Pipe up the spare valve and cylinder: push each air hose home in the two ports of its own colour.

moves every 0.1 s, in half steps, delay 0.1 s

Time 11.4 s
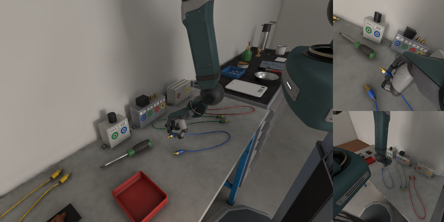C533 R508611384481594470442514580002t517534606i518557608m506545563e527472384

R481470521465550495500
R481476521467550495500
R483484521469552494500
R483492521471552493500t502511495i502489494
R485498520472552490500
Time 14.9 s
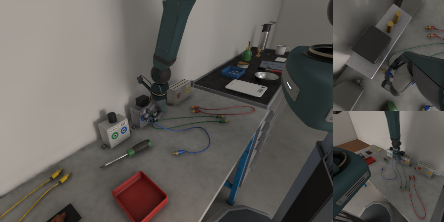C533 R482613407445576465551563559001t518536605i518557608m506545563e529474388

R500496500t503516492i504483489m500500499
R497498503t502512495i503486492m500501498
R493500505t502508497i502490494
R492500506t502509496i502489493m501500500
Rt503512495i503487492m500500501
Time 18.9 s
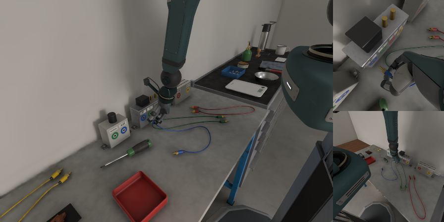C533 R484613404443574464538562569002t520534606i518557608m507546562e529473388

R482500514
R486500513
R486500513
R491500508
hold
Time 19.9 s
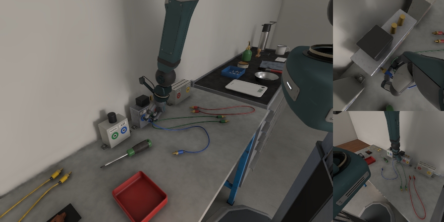C533 R481613408443574464538562569001t519535605i518557608m507545562e529474389

R486498508
R483498512i506474479
R483496512t505526484i507474479
hold
R487496506
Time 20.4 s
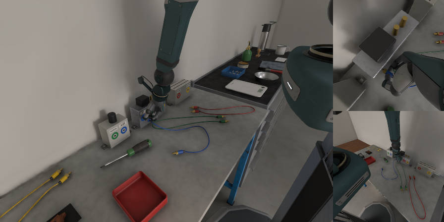C533 R480613409444574464538562569000t518536605i518557608m507546562e529475389

hold
hold
R489496505t502514493i503484491
R493498503t500500501i500499500
R494498502t500498500i500501500
R498500501500500500500t500496501i499503499
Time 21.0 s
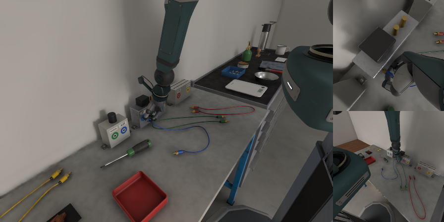C533 R480613409443574465538562569002t517535605i518559609m507546562e529475389

R505498496494502492500i500502499
R511496491488502483500t501498500
R515496489487504480500t501500499
R517496488487504480500t500501499
R509496492492502486500
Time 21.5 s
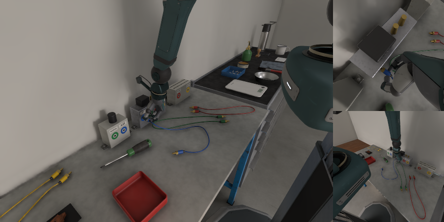C533 R482613407451578460547562563007t518532605i518562608m507546562e529474389

hold
R502500499499500498500t500500501i500501500m500499505
Rt500499501m500498507
Rm500498507
Rt500504501i500495500m499499507
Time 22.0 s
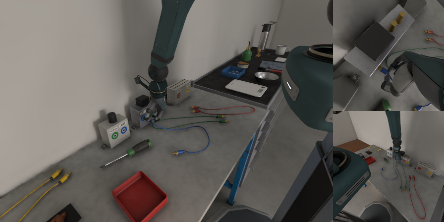C533 R483612406454579459550561561006t517532606i518562608m507544568e529474389

R501500502
R502500506i500494499
Rt500502500i501494499
Rt501500500i501495500m500501501
Rt501503497i501495497m500501500
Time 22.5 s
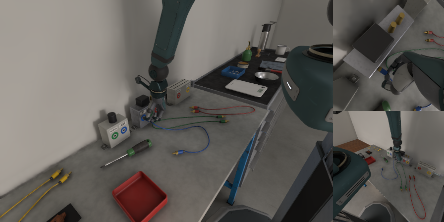C533 R484612407454579458550561561000t517535607i519556608m506543573e529474389

R498500501t502515490i503486489m500501498
R494500502t503524482i505479481m500500497
R488498503t504527480i506477480m500500497
R483496507t504528478i506475478m500500497
R481494512t504528478i506474479m500500497
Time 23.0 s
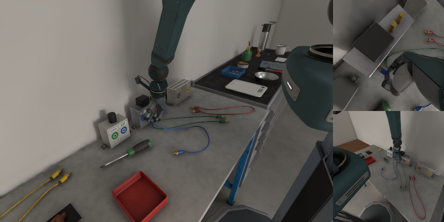C533 R483612406455579458550561561000t518536607i519555608m506544571e529474389

R479494516m500500497
R476494519i507474477m500500497
R472494521
R470494522i507473476m500500497
hold
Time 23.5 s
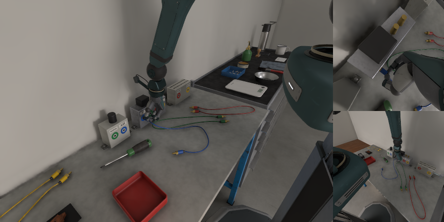C533 R482612407455579458551561561000t518537607i518556609m506544566e529475389

R477496517
R483498512m500501498
R492500506
R498502501
R503504497
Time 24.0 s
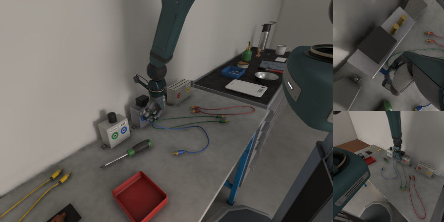C533 R482612407454579459551561561000t518537607i519555609m506545563e529474389

R505504496
hold
hold
Rt502516490i504485490
Rt499500500i500499500
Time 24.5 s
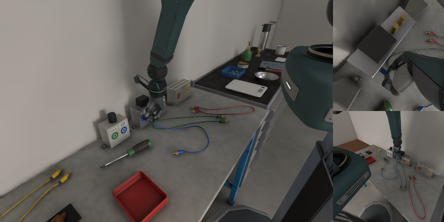C533 R482612407454579459550561561000t518537607i519554608m506545563e529474389

Rt500496501i499504501
Rt500494501i499506501
Rt500491501i499510500m500500502
Rt499494499i499507499m500499507
Rt500498499m500498508
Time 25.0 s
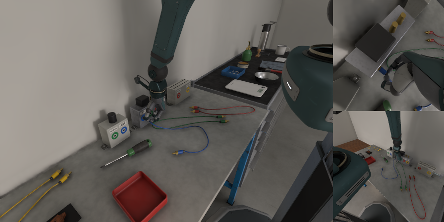C533 R483612406454579459550561561008t518530608i518562608m506545564e529474389

Rt500501499m500499507
Rm500500505
Rt500501500m500500502
Ri500499500m500501502
hold
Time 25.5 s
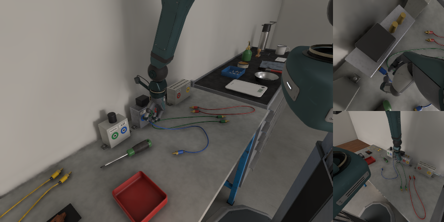C533 R483612406454579459550561561008t518530607i518563608m506544574e529474389

hold
R511480510500504500500t500498500i500502500
R525460518500508500500
R548446514498514496500i500501500
R566446506495520493500
R573462508491532489500
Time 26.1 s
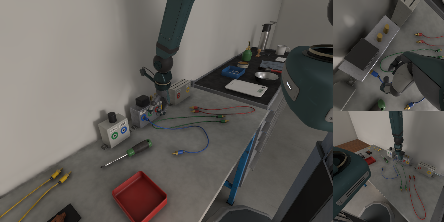C533 R492602409452579462557561555011t518529607i518565608m506544574e535463390

R575484513488542483500
R577498517487548480500
R577500517487550480500
R577498517489552479500
R576498515488552477500
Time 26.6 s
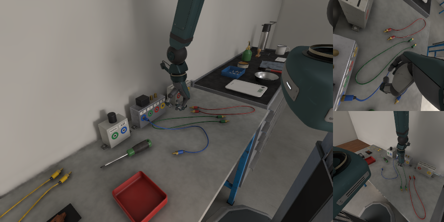C533 R513600414452584475583553516011t518529607i518565608m506544574e542459396

R574500514490550476500
R572500515490550476500
R572500515492550475500
R572502515492552475500
R569504514491550474500
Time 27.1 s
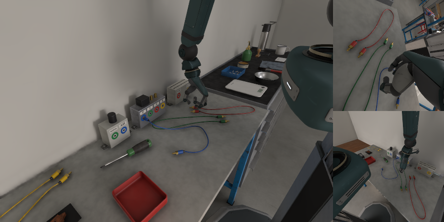C533 R534600419463592489590532469011t518529607i518565608m506544574e550460405

R567508515491550474500
R565518515493548473500
R565528515493548473500
R562540517493546473500
R558546514493542475500
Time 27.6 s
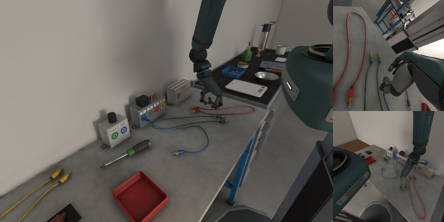C533 R554607424483598494571508430011t518529607i518565608m506544574e557470416

R546542511493534479500
R532532508495524485500
R517518504499514492500
hold
hold
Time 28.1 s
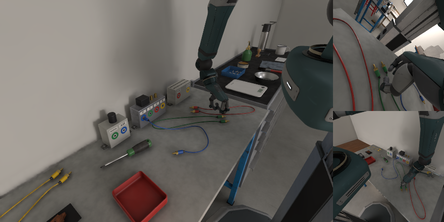C533 R562614426494600492556497417011t518529607i518565608m506544574e562480422

hold
hold
hold
R507514506500502500500
R515530509500506500500
R516536511500506500500
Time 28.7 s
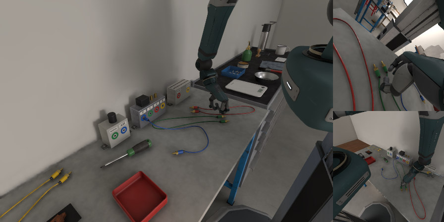C533 R563616427494600493555497417011t518529607i518565608m506544574e563483423

R509536507500504500500
R505532502
R502526499
R500514500
hold
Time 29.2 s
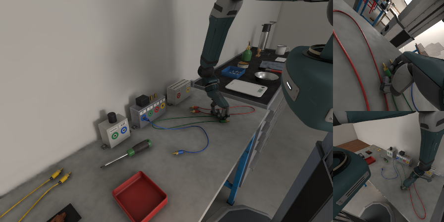C533 R565624428493599492553497415011t518529606i518565608m506544574e564489425

hold
Rt499500500
Rt499505500i500495500
Rt500505500
Ri500495500
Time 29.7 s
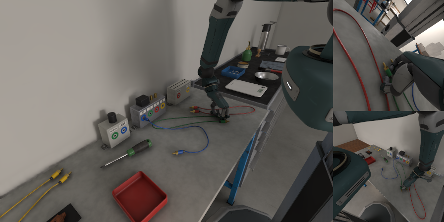C533 R565624428493600493553498415008t517530606i518563608m506544574e564489425

Ri500495500
Rt500498500i500499500
Rt500501499i500497499m500500499
Rt501505498i501495498m500500497
Rt501506498i501495498
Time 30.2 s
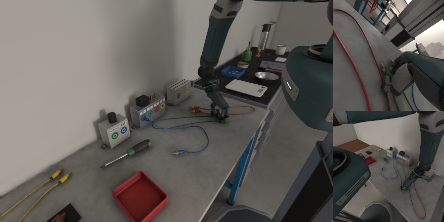C533 R565624428493600493553498415005t517531606i518559607m506544573e564489425

Rt501506498i501495498m500500497
Ri501495498m500500497
Rm500500497
Rm500500497
hold
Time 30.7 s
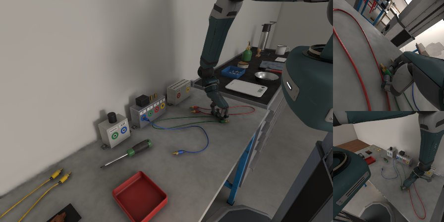C533 R565624428493600493553497415003t518533606i519558607m506544568e564489425

Rt501505498i501494498m500500497
hold
Rm500500497
hold
hold
R499482498t501508496i501492496m500501500
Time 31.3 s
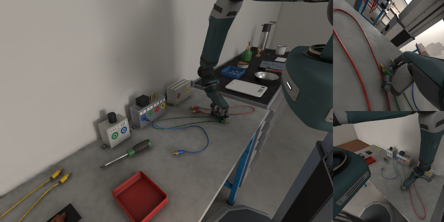C533 R565624428493600493553497415002t518533606i519558608m506544564e564489425

R496460495501498502500t501515492i502486492
R480446485502488506500t503522487i504480487
R462440473504478509500i504480486
R444436461508468514500m500500499
R431438451510460518500t504521487
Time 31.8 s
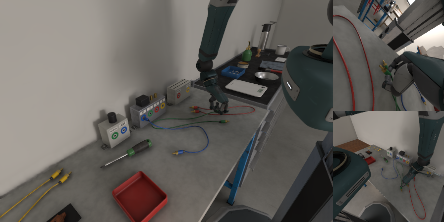C533 R559612424489599495563503422001t516535605i519556607m506545564e558473418

R428444448511456519500
R426454449509454520500
R426468449507452521500
R424480450507452521500
R421490449507452521500
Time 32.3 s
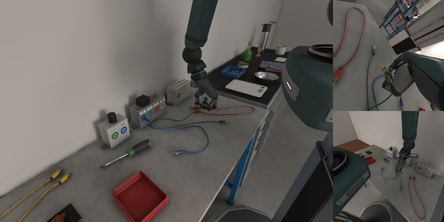C533 R537599409473596496587523456001t516535605i519557607m506545563e545458399

R421498449507452521500
R421500447507452521500
R417500449508454523500
R415500450506454524500
R414502448506452524500
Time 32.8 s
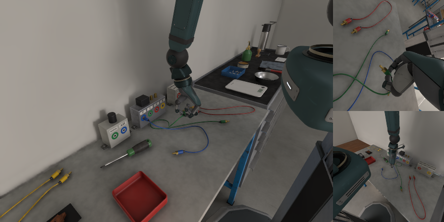C533 R514599394458590486591542499001t516535605i519557607m506545563e535456382

R412504447506454524500
R411508445506456524500
R408516444506456524500
R408524444506456524500
R409534446506458524500
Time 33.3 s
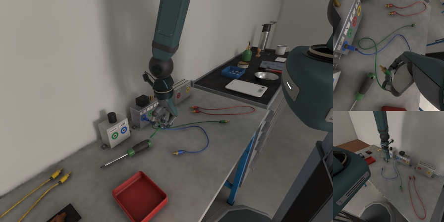C533 R489601377449581471572559538001t516535605i519557607m506545563e527460368

R413540446506464524500
R429536457506472519500
R450528469504480514500
R474516485503490507500
R493506494501496502500
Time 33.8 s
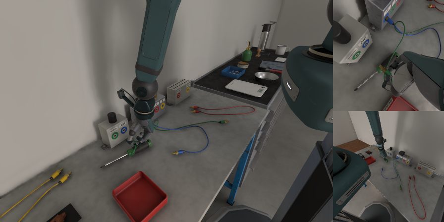C533 R470609365446574460548566557001t516535605i519557607m506545563e520471361

hold
hold
hold
R488500514499496492500
R474502526498488481500
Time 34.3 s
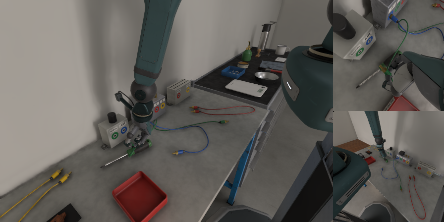C533 R470610365447574459548566558001t516535605i519557607m506545563e520471362

R463504536497482473500
R457506541494480472500
R465510535497486482500
R474512525
R481508517
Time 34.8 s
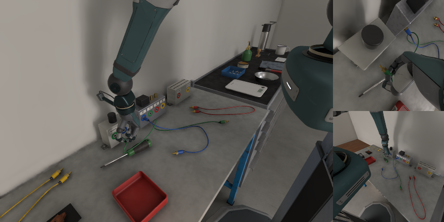C533 R461612374469581451552558563001t516535605i519557607m506545563e518483367

R484506513500500500500
R485504511
R487502510
hold
hold
